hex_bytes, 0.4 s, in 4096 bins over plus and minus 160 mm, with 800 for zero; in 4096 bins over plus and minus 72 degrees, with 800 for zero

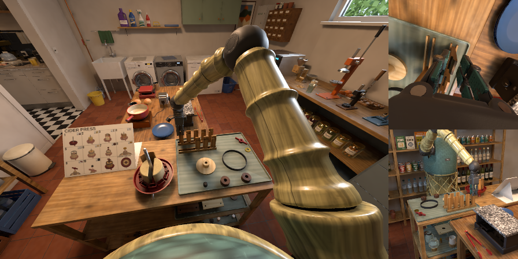R -101 605 698, 0 100 0, -15 0 99, 27. Base. Head -8 40. Camera 742, 0 64 77, 100 0 0

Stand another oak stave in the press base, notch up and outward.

8027F8808800800800FEF800800800800800
